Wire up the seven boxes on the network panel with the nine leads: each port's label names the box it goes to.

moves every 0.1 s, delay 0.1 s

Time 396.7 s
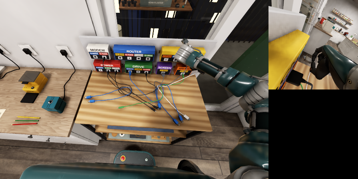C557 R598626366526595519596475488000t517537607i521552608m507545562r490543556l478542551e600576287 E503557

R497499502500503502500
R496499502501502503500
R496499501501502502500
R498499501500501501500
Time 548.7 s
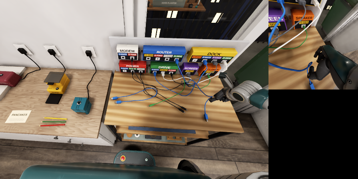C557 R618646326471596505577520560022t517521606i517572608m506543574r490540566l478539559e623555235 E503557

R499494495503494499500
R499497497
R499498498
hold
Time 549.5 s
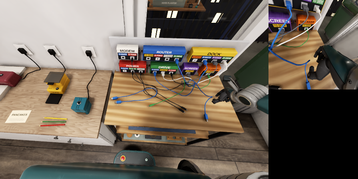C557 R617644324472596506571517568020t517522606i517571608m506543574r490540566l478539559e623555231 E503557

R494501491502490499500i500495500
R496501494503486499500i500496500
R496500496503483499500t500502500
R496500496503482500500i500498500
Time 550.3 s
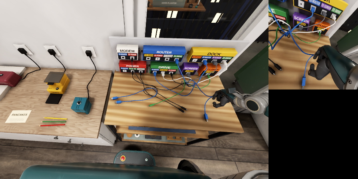C557 R614645320471596500536511593010t518529606i518563607m506543574r490540566l478539559e623554227 E503557

R496501495503481500500t501506499i501494498m500500497r500501498l500501498
R495501496503481501500t500501500i500501500m500500501r499500500l501500500
R495501496503481501500m500500501l500500501
R495500496503482501500
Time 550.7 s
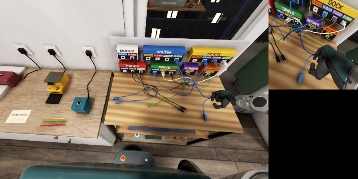C557 R613646318471596496505506600007t518531606i518563607m506543574r490540566l479539559e623554228 E503557

R496500496504482501500
R496500497504481502500
R495501497503481502500
R495501497503481502500
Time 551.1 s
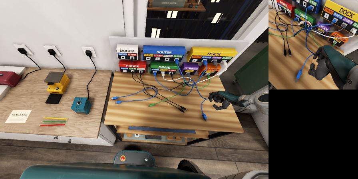C557 R612647317471595492478501598008t517531606i518564607m506543574r490540566l478539560e623555231 E503557

R496502496503481502500
R496502496502481502500
R497502496502482502500
R497502497502482502500
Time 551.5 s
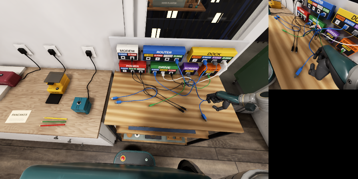C557 R611648316471595488455497589008t517531606i518564607m506543574r490540566l478539560e623556236 E503557

R497502497502482502500
R497502497502482502500
R497503497501482503500
R496503497501481503500
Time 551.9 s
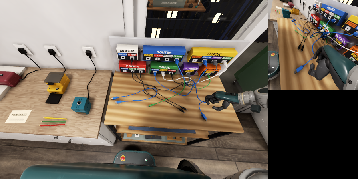C557 R610650314471594482430492571008t517531606i518564607m506543574r490540566l478539560e622560246 E503557

R496503497501481503500
R497504497501482503500
R497504498501482503500
R497503498500482502500e491516520
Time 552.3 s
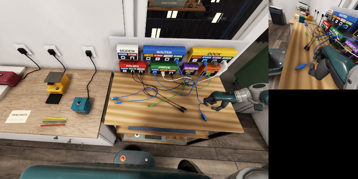C557 R609652313473593476414487549008t517531606i518564607m506543574r490540566l478539560e620564255 E503557

R497504497500482502500
R497504497500482503500
R497503499499482503500
R497504498499483503500
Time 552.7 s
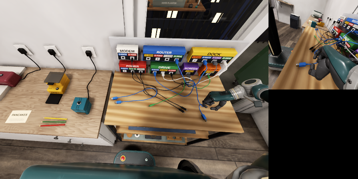C557 R609653313476592470405484527008t517531606i518564607m506543574r490540566l478539560e617569261 E503557

R497504498499485502500
R498504498500488501500
R498505498500492501500
R498507497500495501500
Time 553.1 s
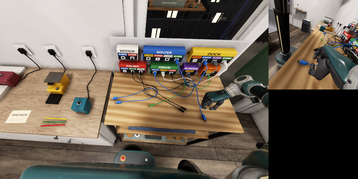C557 R608656312480591464402481506008t517531606i518564607m506543574r490540566l478539560e611575271 E503557

R498507498500497500500
R498506498
R498504499
Ri499500501
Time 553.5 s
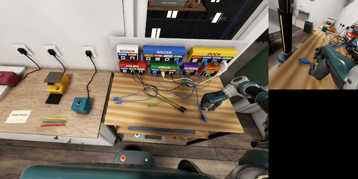C557 R608659312481591463402481503008t517531606i518564607m506543574r490540566l478539560e610577273 E503557

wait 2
Ri500499500
R499499498
hold
Ri500499499
R498499498
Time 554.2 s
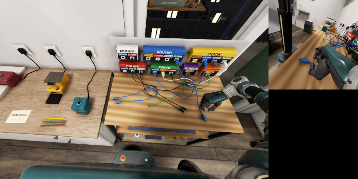C557 R608659312481591463402481504008t517530606i517564608m506543574r490540566l478539560e610577273 E503557

hold
hold
hold
R504494500500501498500
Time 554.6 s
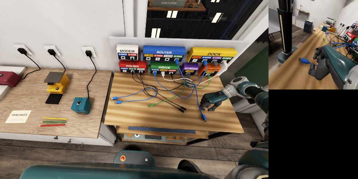C557 R608659312481591463402481504008t517530606i518564608m506543574r490540566l478539560e610577273 E503557

R510488501500501495500
R510483500499501491500
R506481497499501488500
R501483495500501489500i500501500
